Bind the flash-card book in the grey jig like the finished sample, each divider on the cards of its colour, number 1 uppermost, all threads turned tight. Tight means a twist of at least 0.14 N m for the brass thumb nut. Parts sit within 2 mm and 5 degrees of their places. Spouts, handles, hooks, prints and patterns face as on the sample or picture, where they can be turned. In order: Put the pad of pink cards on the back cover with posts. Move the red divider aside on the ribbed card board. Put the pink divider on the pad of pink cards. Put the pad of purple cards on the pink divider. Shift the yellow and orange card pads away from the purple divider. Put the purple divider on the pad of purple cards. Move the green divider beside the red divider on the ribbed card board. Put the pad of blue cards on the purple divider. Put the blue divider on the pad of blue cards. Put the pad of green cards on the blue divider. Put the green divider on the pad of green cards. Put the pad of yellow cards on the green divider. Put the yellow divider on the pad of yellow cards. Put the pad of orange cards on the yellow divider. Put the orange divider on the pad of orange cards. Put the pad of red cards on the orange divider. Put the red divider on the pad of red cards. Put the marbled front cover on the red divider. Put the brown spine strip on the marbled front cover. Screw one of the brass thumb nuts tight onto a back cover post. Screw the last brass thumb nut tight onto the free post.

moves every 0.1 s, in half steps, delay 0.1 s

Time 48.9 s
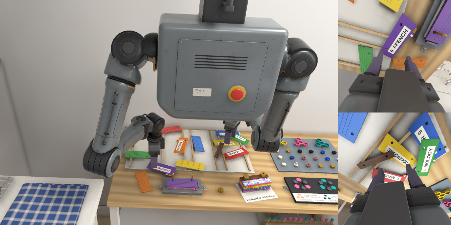C532 R590726559500600500555500583062e598664473 L493726509500600506500506400062e455655425

R577498560502516499500 L510500515503544503500
R561498545500512497500 L505500509501526502500
R539500529500508500500 L500500503500512500500
R523500517500504500500
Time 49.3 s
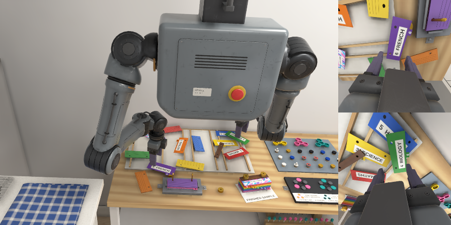C532 R605725571501600500564499577062e606660486 L494726512500600507469507405062e454657431

R511500509
R503500503 L500500500
hold
hold
hold
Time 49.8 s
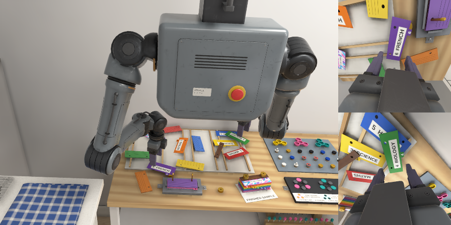C532 R608725572501600500565499576062e608659489 L494726512500600507469507405062e455657431

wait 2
R502504499 L500504500
R503512497503500500500 L502510499
R505524496504500502500 L503522500500502500500
R505536496 L506536500
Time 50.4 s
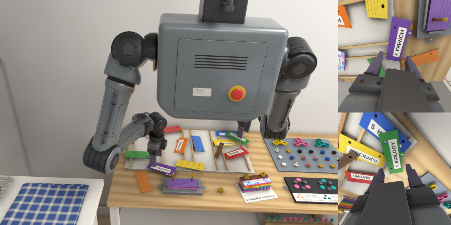C532 R608728572500600502565498576062e610659487 L495728512500600507469507405062e452657433

R502538499501500502500 L501540502
R501536502 L498536504
R500526500 L498524501
R500512500 L500512500
